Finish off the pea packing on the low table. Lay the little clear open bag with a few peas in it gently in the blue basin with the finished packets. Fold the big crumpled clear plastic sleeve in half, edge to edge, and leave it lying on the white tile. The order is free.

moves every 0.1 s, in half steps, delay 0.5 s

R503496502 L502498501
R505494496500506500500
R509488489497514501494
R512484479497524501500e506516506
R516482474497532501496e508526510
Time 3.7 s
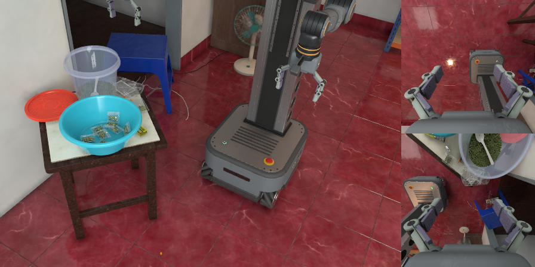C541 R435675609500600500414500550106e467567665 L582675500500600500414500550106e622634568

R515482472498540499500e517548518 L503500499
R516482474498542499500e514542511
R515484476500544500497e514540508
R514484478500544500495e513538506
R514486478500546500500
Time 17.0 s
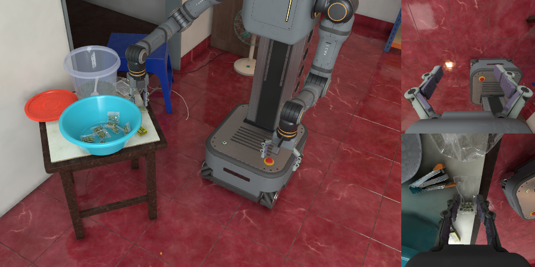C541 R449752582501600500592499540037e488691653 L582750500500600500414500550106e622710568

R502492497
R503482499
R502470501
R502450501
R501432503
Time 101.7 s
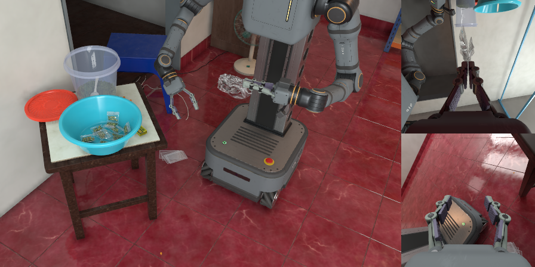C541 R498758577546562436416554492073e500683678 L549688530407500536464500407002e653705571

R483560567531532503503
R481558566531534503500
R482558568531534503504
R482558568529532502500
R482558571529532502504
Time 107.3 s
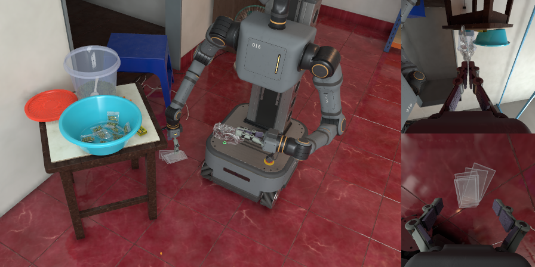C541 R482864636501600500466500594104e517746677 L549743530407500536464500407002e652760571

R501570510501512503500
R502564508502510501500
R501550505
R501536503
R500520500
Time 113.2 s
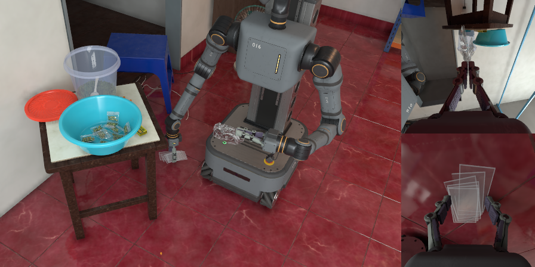C541 R481881638500600500474500597074e518756663 L549743530407500536464500407002e652760571

hold
hold
hold
hold
R500502500
R500502500500500500497
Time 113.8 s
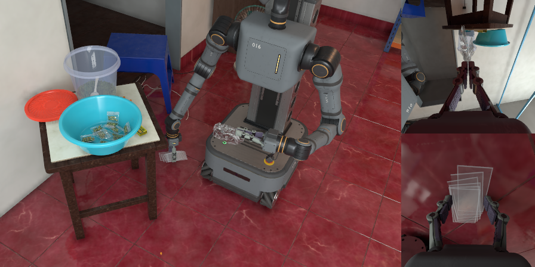C541 R481881638500600500474500597070e518756663 L549743530407500536464500407002e652760571

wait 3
R500504500500500500496
R500502500
hold
R500502500
R500502500500500500494
hold
R499502502
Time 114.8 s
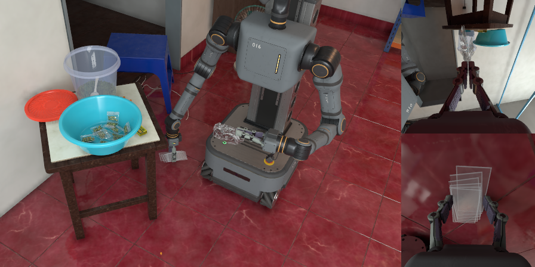C541 R481880638500600500474500597066e518756663 L549743530407500536464500407002e652760571

hold
R500500500
hold
hold
hold
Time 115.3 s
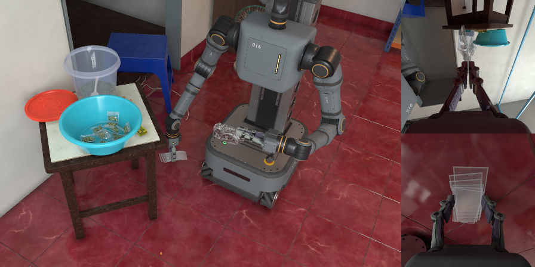C541 R481880638500600500474500597061e518756664 L549743530407500536464500407002e652760571

hold
R500500500500500500494
R500502500
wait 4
R502502501500500500496
hold
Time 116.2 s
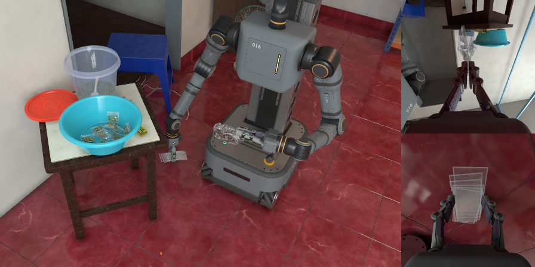C541 R481880638500600500474500597060e518756664 L549743530407500536464500407002e652760571

hold
hold
R502502501500500500496
hold
hold
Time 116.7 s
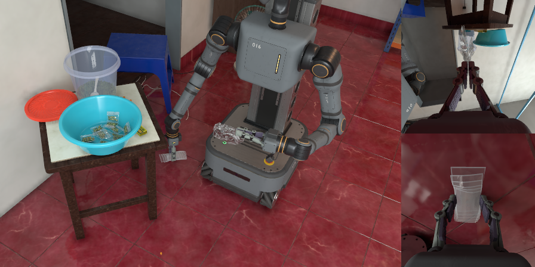C541 R481880638500600500474500597052e518756664 L549743530407500536464500407002e652760571

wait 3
R500500500500500500492
hold
hold
R502500501500500500504
hold
hold
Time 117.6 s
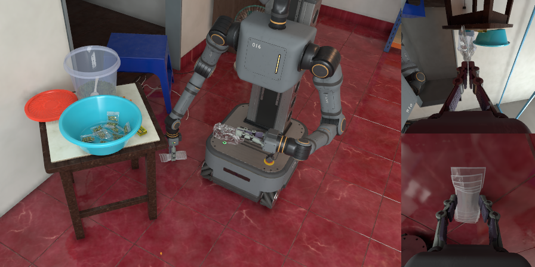C541 R481880638500600500474500597049e518756664 L549743530407500536464500407002e652760571

R502500501
hold
hold
hold
hold
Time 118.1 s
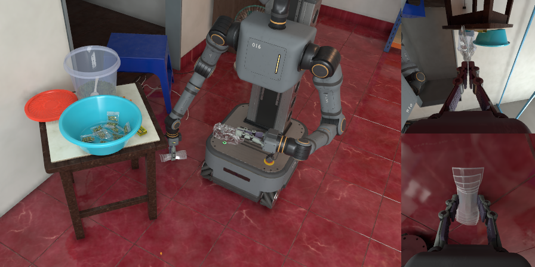C541 R481879638500600500474500597042e518756664 L549743530407500536464500407002e652760571

hold
hold
R499502502
hold
hold
R500500500500500500493
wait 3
R500500500
hold
R500500500500500500494
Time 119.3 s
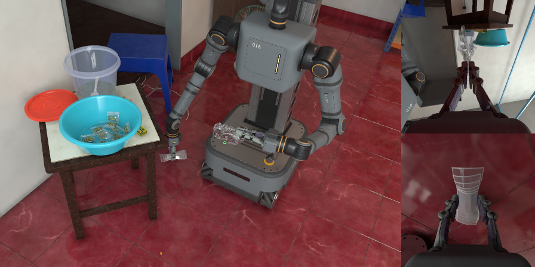C541 R481879638500600500474500597042e518756664 L549743530407500536464500407002e652760571

hold
R500500500
hold
R500500500500500500493
hold
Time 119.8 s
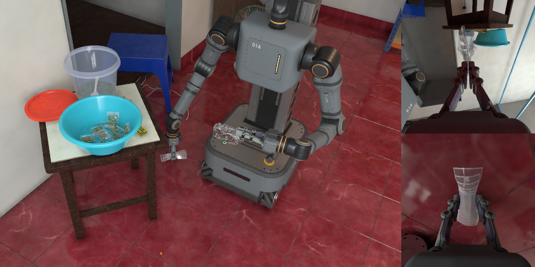C541 R481879638500600500474500597035e518755664 L549743530407500536464500407002e652760571

hold
hold
hold
hold
hold
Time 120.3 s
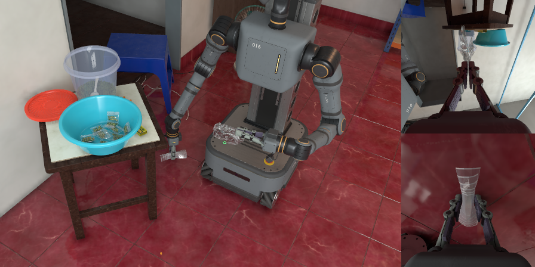C541 R481879638500600500474500597023e518755664 L549743530407500536464500407002e652760571

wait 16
R500502500
hold
R500500500
hold
hold
hold
hold
hold
hold
hold
hold
hold
hold
hold
hold
R500502500
hold
R500500500
hold
hold
hold
hold
hold
hold
hold
hold
hold
R500500500500500500495
hold
hold
hold
hold
hold
hold
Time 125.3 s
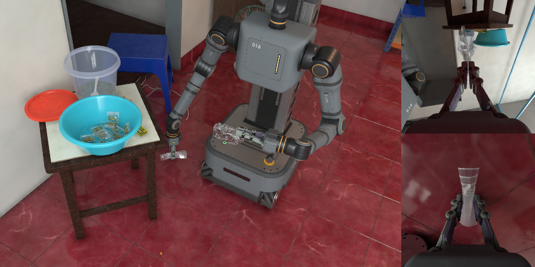C541 R481879638500600500474500597021e518755664 L549743530407500536464500407002e652760571

hold
hold
hold
hold
hold
R500502500
hold
R500500500
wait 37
R500500500500500500497
hold
hold
hold
R500498500500500500497
hold
hold
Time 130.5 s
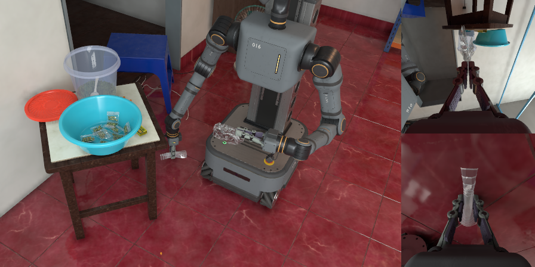C541 R481879638500600500474500597015e518755664 L549743530407500536464500407002e652760571

hold
hold
hold
hold
hold
hold
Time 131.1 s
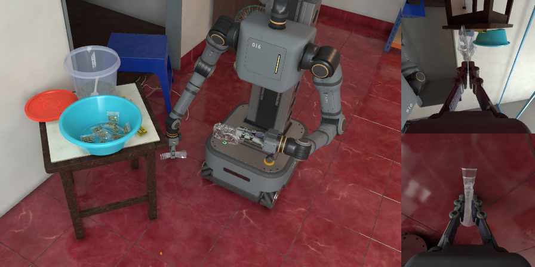C541 R481879638500600500474500597012e518755664 L549743530407500536464500407002e652760571

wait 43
R500496500
R500492500
R500486500
R499480502
R498472499
R500466500
R500464500
R500466500
R498472499
R500482500
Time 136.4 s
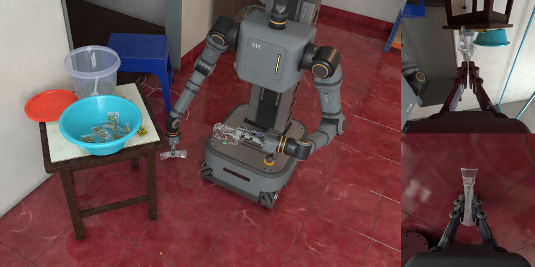C541 R481877638500600500474500597012e518754666 L549743530407500536464500407002e652760571

hold
hold
hold
R500498500
R500492500 L502494501
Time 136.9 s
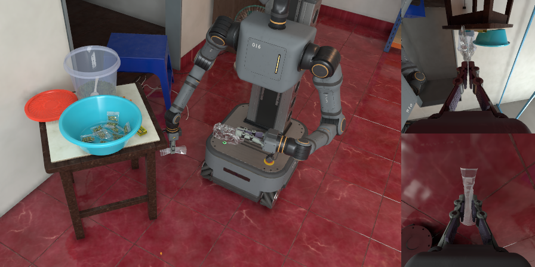C541 R481870638500600500474500597012e518750673 L549743530407500536464500407002e652760571

R500486500e500486500 L502486501e500486500
R500476500e501476498 L500476500e500476500
R500468500e502468497 L500466500e499466502
R501460498e501460498 L500460500e499460502
R500450500e500452500 L502450501e501454498
R500442500e500446504 L502442501e502448497
R500436500e498440511 L502434501e503446495
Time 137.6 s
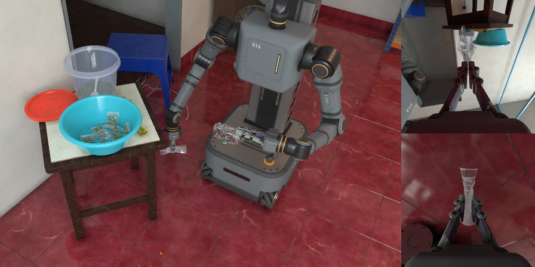C541 R481869638500600500474500597012e517749674 L549742530407500536464500407002e653760571

R500440500e499444506 L502440501e502448497
R502442501e500446504 L500444500e501448498
R502448501e500448500 L500448500e500448500
R502448501e500448500 L500448500e500448500
R500448500e500448500 L502448501e500448500
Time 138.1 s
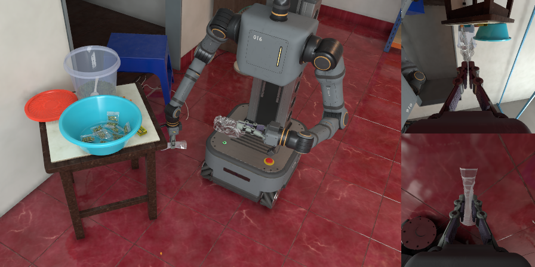C541 R481860638500600500474500597012e517740674 L549733530407500536464500407002e653751571

R500448500e501450498 L502450501e500448500
R500448500e500448500 L502448501e500448500
R500450500e501450498 L502448501e500448500
R500446500e500448500 L502446501e500448500
R500446500e500448500 L500448500e500448500
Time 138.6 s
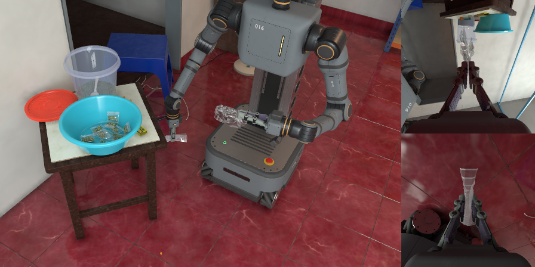C541 R481846638500600500474500597012e517726675 L549719530407501536464500407002e653737570

R502444501e501446503 L500446500e500448500
R502448501e500448500 L500446500e500448500
R500448500e501448498 L502446501e500448500
R500446500e500448500 L502446501e501448498
R500446500e500448500 L502448501e501448498
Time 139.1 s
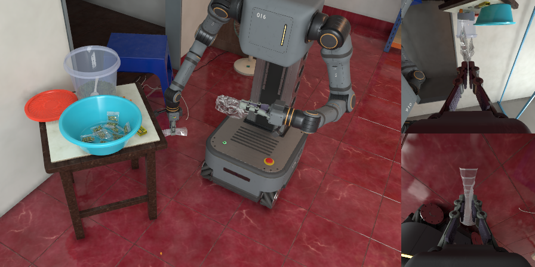C541 R481835638500600500474500597012e517714675 L549708530407500536464500407002e653726570

R500448500e500448500 L502448501e500448500
R500450500e501450498 L502450501e500448500
R500448500e500450500 L502448501e500448500
R502448501e500450500 L502448501e500450500
R502446501e501448503 L502446501e501450498
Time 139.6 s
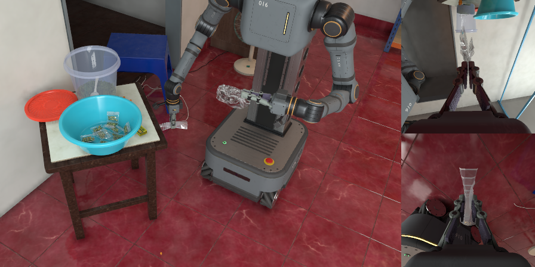C541 R481824638500600500474500597012e517703675 L549697530407501536464500407002e653715570

R502450501e500450500 L501450498e500450500
R500450500e501450498 L501450498e500450500
R500450500e501450498 L500450500e499450502
R500448500e501450498 L502448501e499450502
R500446500e500448500 L502446501e500448500
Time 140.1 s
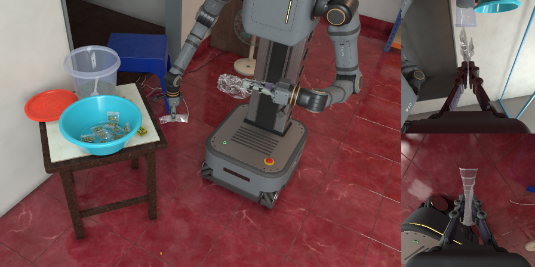C541 R481812638500600500474500597012e517692675 L549686530407500536464500407002e653704570

R500446500e500448500 L502446501e502448501
R500446500e500448500 L502446501e500448500
R500448500e500448500 L502448501e500448500
R502448501e500448500 L502448501e500448500
R502450501e501450498 L502450501e499448502
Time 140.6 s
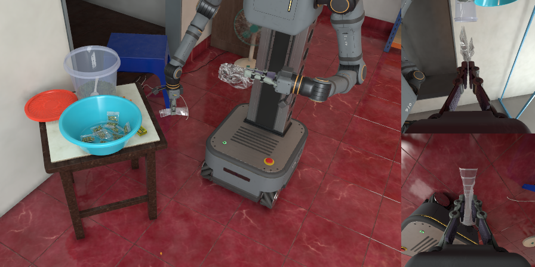C541 R481802638500600500474500597012e517681675 L549675530407500536464500407002e653693570

R502452501e503452495 L502454501e498448503
R500460500e503456490 L502460501e497450505
R500468500e502466492 L502468501e497462505
R500478500e500478496 L502478501e499474502
L502486501
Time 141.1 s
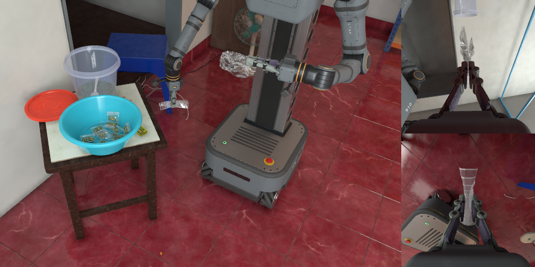C541 R481790638500600500474500597012e517670675 L549663530407500536464500407002e653681570

hold
hold
hold
R499480495499508502500
R496462488496516502500
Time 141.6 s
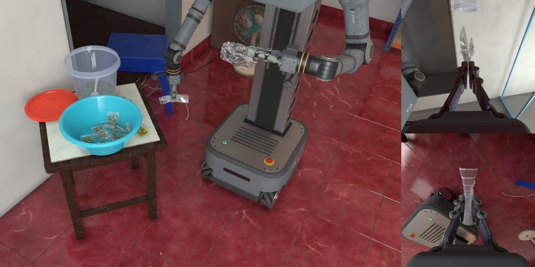C541 R481783638500600500474500597012e518663673 L549657530407500536464500407002e652674571

R490438482494528506500
R487422478492534505500
R483406473491540506500
R482400468490542505500
R482400464490542505500
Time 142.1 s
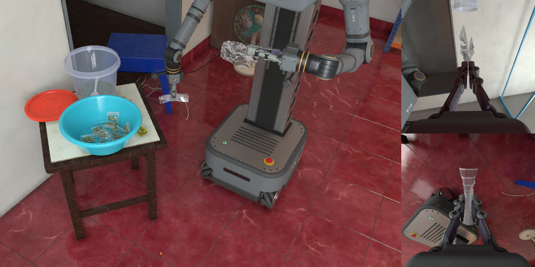C541 R481781637500600500478500597012e517662675 L549656530407500536464500407002e652674571

R482406461489542503500
R477416460489542503500
R467428461489542503500
R449442464488542504500
R430454469485542505500
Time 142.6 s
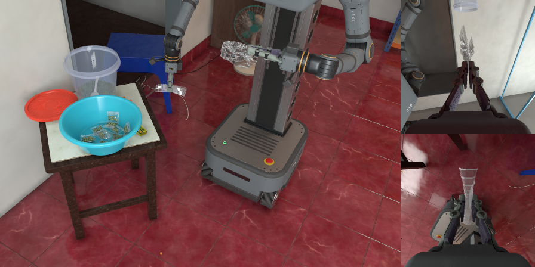C541 R477762631494600494506506600012e508648685 L549656530407500536464500407002e652674571

R411466474484542507500
R399472481485540510500
R393476484484540511500
R392476488484540511500
R396476490484540511500
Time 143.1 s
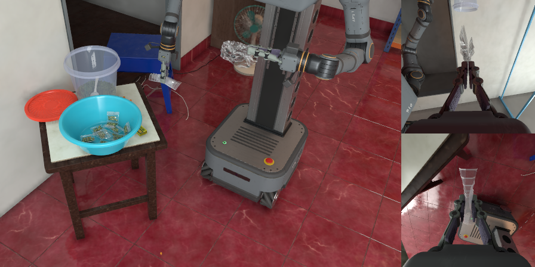C541 R468747623488599488536515592012e490633684 L549656530407500536464500407002e652674571

R402480492484538511500
R422502490489526510500
R444528485494514506500
R468542483
R483542482
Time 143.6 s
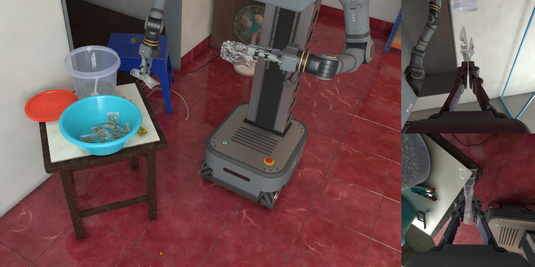C541 R445742619478596482561528574012e481627679 L549656530407500536464500407002e652674571

R491532488
R495522492
R498512496
R501506498
hold
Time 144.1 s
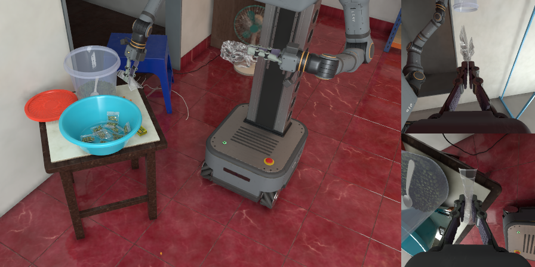C541 R433746616472594480568534565012e488642677 L549656530407501536464500407002e653674571

R502500501
hold
hold
hold
hold
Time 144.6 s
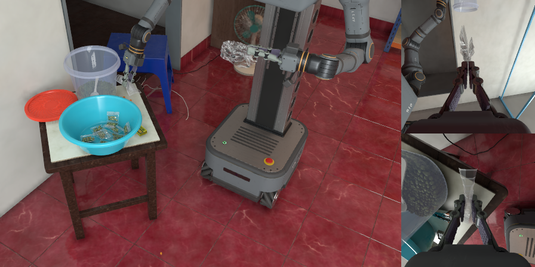C541 R432750615472594480568534565012e491647674 L549656530407500536464500407002e653674571

hold
R504496500
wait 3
R501500498
R502502497500500500516
hold
R504498498500500500534
R503494499
R504492500500500500536
